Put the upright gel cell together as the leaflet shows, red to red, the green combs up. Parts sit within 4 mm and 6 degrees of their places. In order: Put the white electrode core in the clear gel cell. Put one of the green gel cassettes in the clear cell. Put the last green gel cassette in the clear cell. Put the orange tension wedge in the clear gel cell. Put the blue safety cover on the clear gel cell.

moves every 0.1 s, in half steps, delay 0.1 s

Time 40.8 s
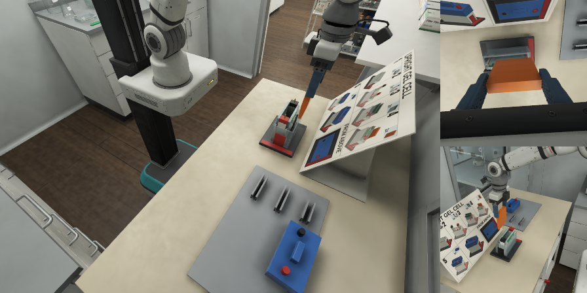C549 R568578376500600499448500415071e495485421

R501506514
hold
hold
hold
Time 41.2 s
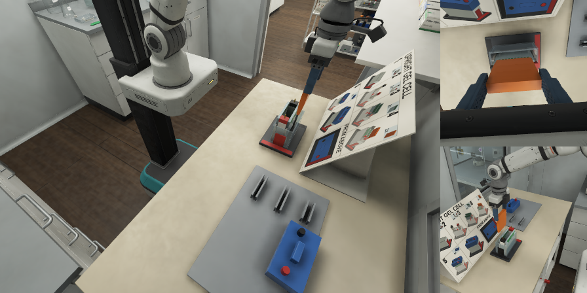C549 R568579379500600500448500415071e494484423

hold
hold
R500500500
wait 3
R500512502
R498528502
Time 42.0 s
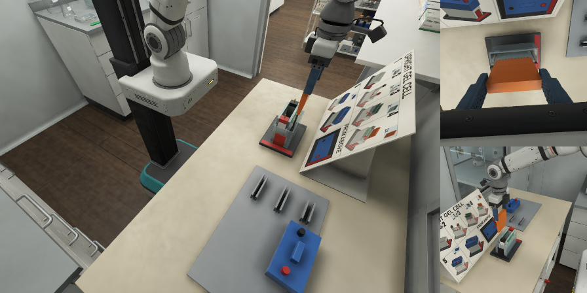C549 R568579379500600500448500415071e495484423

R498542502
R496550504
R496552504
R498552502
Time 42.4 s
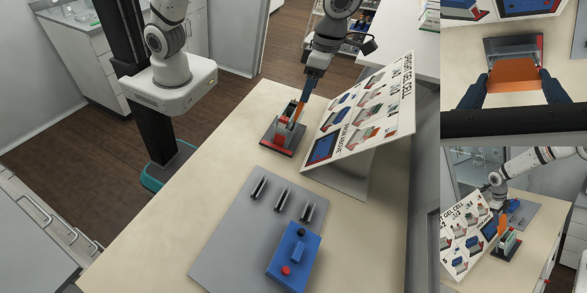C549 R567587380500600500448500415071e497485421

R498554500
R498562500
R500562500
R500558500
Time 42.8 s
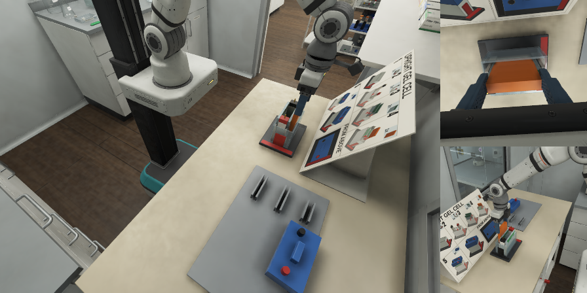C549 R567600380500600500448500415071e502489419

R500542500
R498526500
R498510500
R500502500
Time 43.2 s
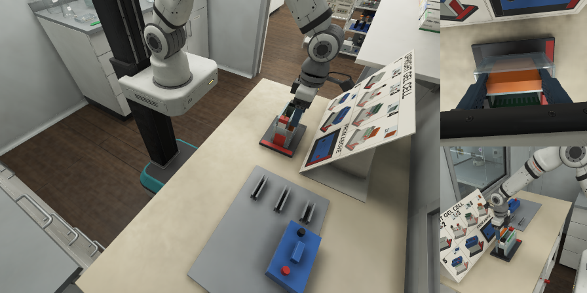C549 R567610380500600500448500415071e506492416

hold
hold
R500502500500500500514
hold
hold
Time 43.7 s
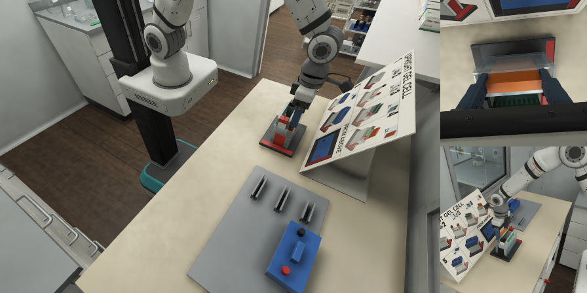C549 R567610380500600500448500415071e506492416

R500500500
hold
hold
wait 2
R500486500
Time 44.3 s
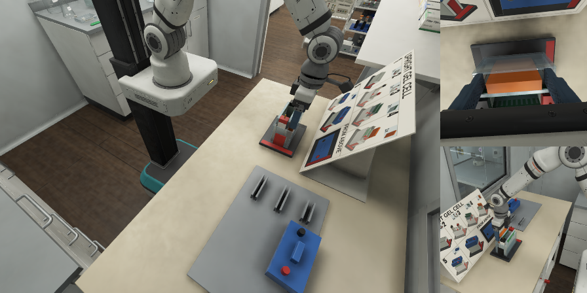C549 R567610380500600500448500415085e506492416

R500470500
R500444500
R497426494500498500460
R493428469500488500460
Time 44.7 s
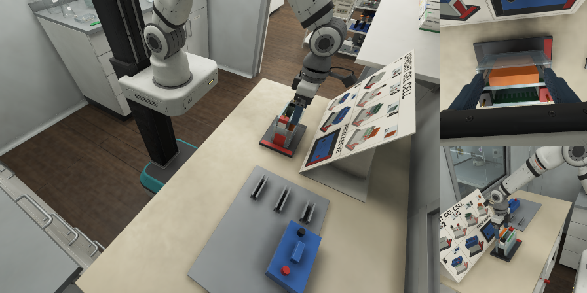C549 R567604380500600500448500415085e503490418

R486448441500478500460
R482480417500466502460
R479504406500456502467
R478516400500452500500
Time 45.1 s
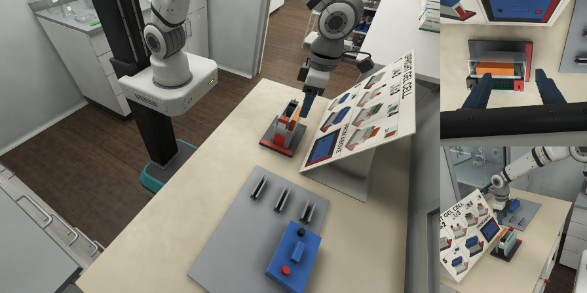C549 R565593369500600500462500408057e499488415

R478516398498452500500
R476516398498452500500
R476516400498450500500
R476516398498450500500
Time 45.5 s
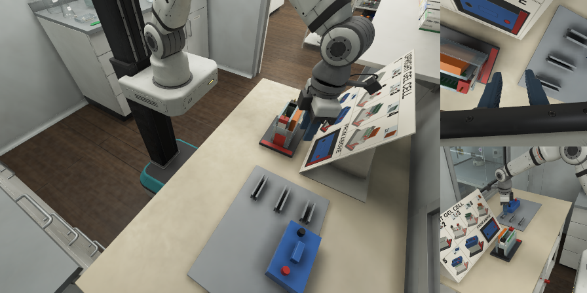C549 R560596346500600500498500400033e500495403

R478516400500450500500
R478516400500452500500
R478516398498452500500
R476516400498450500500
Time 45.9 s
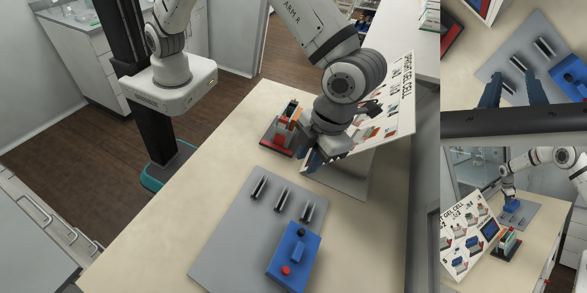C549 R555599324500600501535501406033e501504389

R476516400498450500500
R476516398498452500500
R478516400498454500500
R479518408498460500500
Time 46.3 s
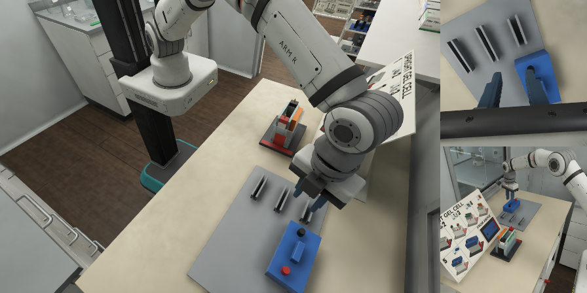C549 R551603302500600501567500426033e501518376

R482522419498470500500
R487522445500484500500
R493520471500494500500
R497510488
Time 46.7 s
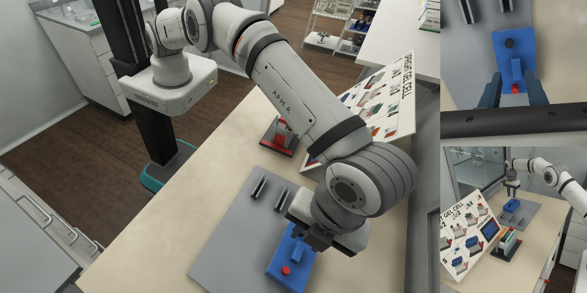C549 R547607285500600501582500443033e501536364

hold
hold
hold
R502512500
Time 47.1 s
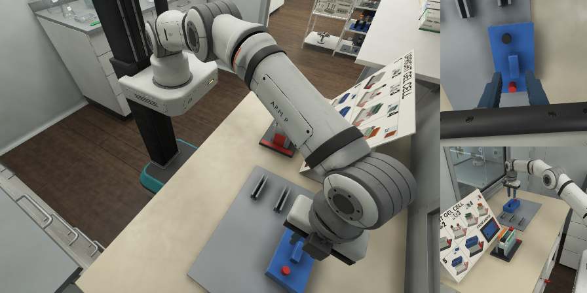C549 R546609283500600500582500443033e501539363

R500526498
R500542498500498500500
R500548500
R500544502
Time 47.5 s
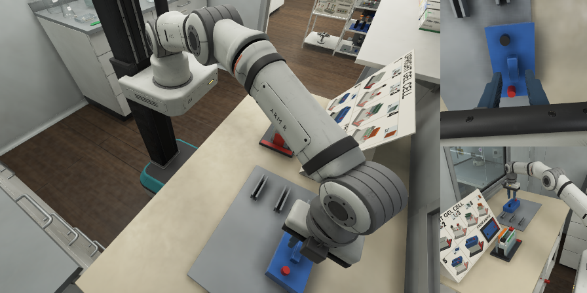C549 R547614283500600500583500444033e502541363

R500532502
R500514500
hold
hold
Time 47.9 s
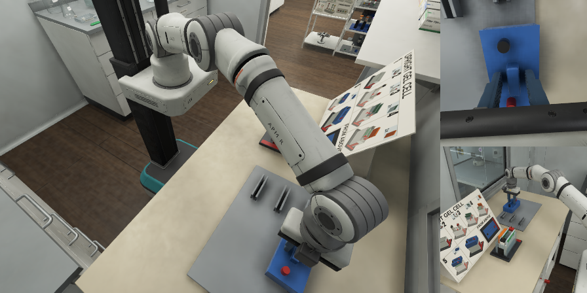C549 R547621283500600500583500444033e502543362

R498500500500500500474
hold
hold
hold
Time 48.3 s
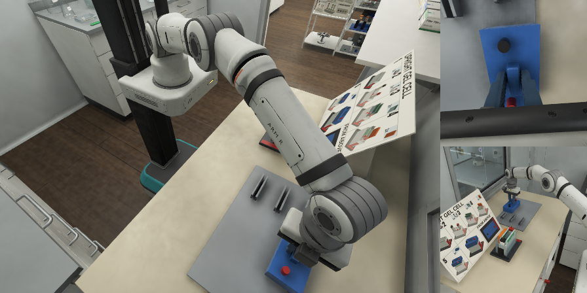C549 R547621283500600500583500444017e502543362

hold
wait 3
R500486502
R501470506
R504448522
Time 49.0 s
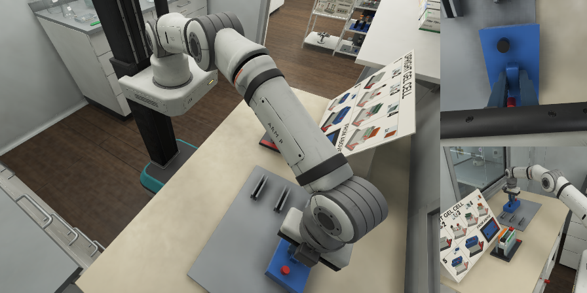C549 R547621283500600500583500444015e502543362

R506434542
R510432565
R514442583
R515452593500498500500
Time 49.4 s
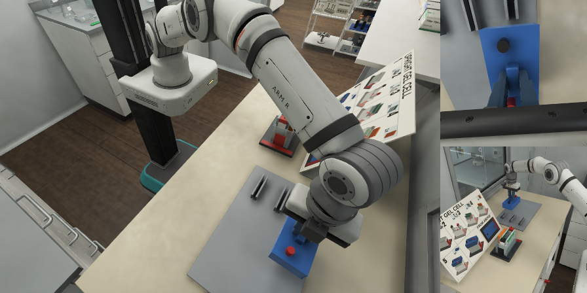C549 R548608291500600500583500444015e501528369

R513460597
R513462599
R515464599502498500500
R517464597
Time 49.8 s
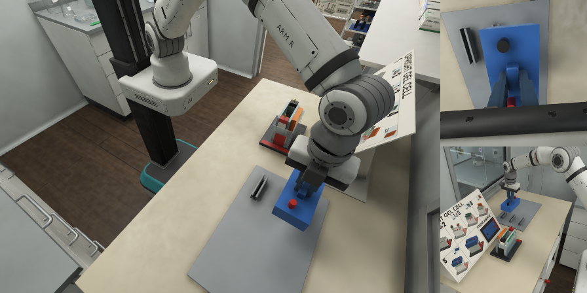C549 R551599313500600499583499444015e500509384

R515466597
R515468599500498502500
R516470601
R516472601502498500500
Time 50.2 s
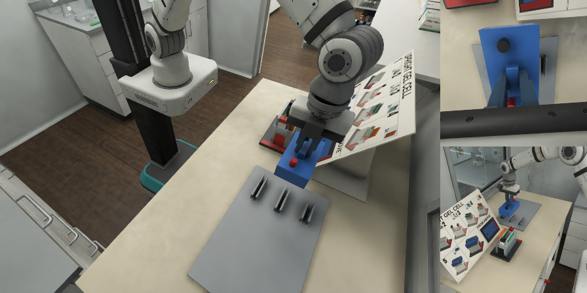C549 R554592334500600499584500446015e498496398

R516474601
R518476601
R518478601500498500500
R516478601
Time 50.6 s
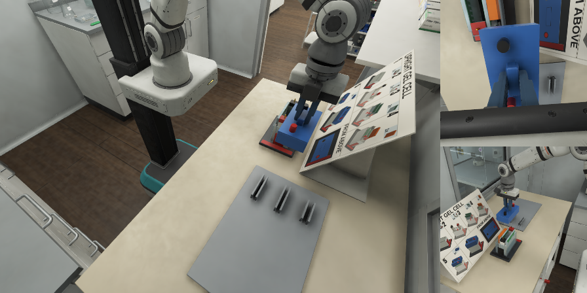C549 R558587356500600500584500446015e495488411

R515482599502498500500
R514496589
R513512573
R508540543
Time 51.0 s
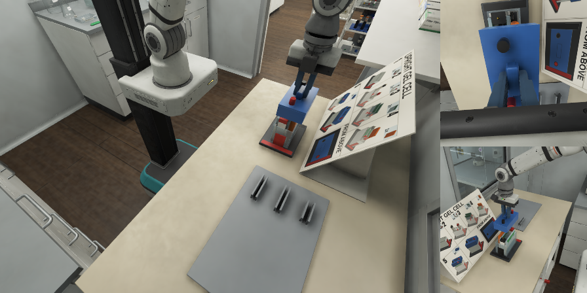C549 R561584378500600500585500447015e492483422

R502562516
R500558502
R500538500
R498516502
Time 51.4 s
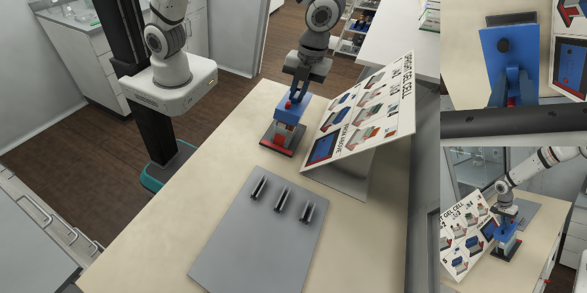C549 R562595383500600500585500447015e495485422

hold
hold
hold
R500500498500498500500
R502504496
